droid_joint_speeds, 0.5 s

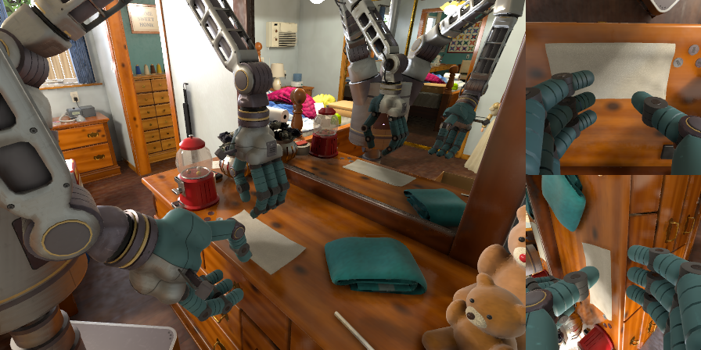R joints 5 46 -12 129 125 36 -6, 644 -87 122, 48 53 -70, -49 -50 -71, 45, tips 0 -38 232, 37 35 235, 0 35 235, -37 35 235. L joints 12 46 15 104 -49 43 -6, 667 189 136, -1 0 -100, -71 70 0, 58, tips 0 44 231, 37 -42 234, 0 -42 235, -37 -42 235. Torso joints 227. Camera 748 -547 562, -7 90 -42, 100 7 -1

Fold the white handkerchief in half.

[0.00, 0.00, 0.00, 0.00, 0.00, 0.00, 0.00, 0.78, 0.000, 0.000, 0.000, 0.000, 0.000, 0.000, 0.000, 0.000, 0.000, 0.000, 0.000, 0.000, -0.05, 0.26, -0.17, -0.06, -0.16, -0.25, 0.13, 0.71, 0.000, 0.000, 0.000, 0.000, 0.000, 0.000, 0.000, 0.000, 0.000, 0.000, 0.000, 0.000, 0.000]
